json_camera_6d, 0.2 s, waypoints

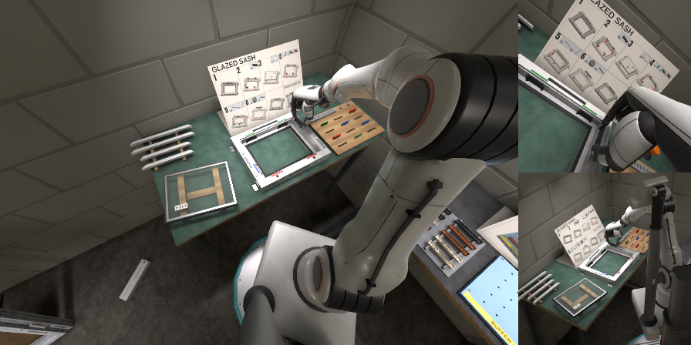R 177 -237 833, 1 46 89, -47 -78 41, 29, tips 21 32 176, 21 100 178, 9 64 89, -15 61 80, -31 60 72. Base. Camera 698, 0 -48 -87
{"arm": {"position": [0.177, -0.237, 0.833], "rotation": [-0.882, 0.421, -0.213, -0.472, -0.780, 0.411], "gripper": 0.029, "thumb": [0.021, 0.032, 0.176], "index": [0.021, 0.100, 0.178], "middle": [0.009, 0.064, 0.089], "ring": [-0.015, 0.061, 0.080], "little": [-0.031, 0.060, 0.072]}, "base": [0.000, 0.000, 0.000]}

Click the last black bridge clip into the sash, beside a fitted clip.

{"arm": {"position": [0.171, -0.231, 0.842], "rotation": [-0.869, 0.432, -0.240, -0.494, -0.778, 0.389], "gripper": 0.013, "thumb": [0.022, 0.044, 0.175], "index": [0.023, 0.088, 0.176], "middle": [0.009, 0.064, 0.089], "ring": [-0.014, 0.061, 0.080], "little": [-0.030, 0.060, 0.072]}, "base": [0.000, 0.000, 0.000]}
